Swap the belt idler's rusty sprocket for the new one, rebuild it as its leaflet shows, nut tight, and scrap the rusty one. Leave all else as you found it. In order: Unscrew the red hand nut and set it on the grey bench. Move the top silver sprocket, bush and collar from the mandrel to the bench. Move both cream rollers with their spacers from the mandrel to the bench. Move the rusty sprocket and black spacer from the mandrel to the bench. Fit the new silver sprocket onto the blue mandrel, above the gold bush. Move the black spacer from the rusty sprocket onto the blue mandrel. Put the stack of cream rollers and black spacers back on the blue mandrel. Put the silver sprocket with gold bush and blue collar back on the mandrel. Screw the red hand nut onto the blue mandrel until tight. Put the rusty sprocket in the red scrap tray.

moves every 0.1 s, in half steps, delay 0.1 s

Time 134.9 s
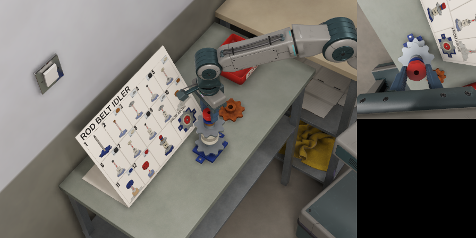C553 R502865520501600500443501582038e589793527

R501498498499452502500
R501498496499410502500
R501498498502388501500
R500498500502386501500
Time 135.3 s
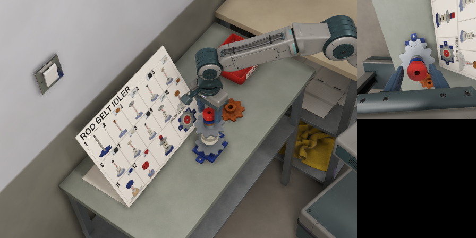C553 R502865520500600499420500560054e589792528

R500500500500384500500
R502500501501384498500
R500500500501384498500
R500500500500386500500
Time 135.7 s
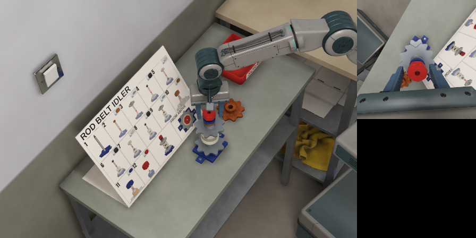C553 R502864520500600500400500491054e589793533

R500500500500384500500
R502498501500384500500
R501500498500384500500
R500500500502386501500
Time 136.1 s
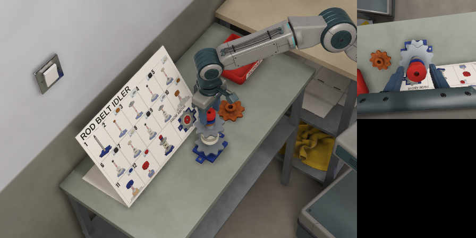C553 R502864520500600500448500414054e588794537

R499500502502386501500
R500500500500384500500e494510527
R502500501501384498500
R501500502501384498500
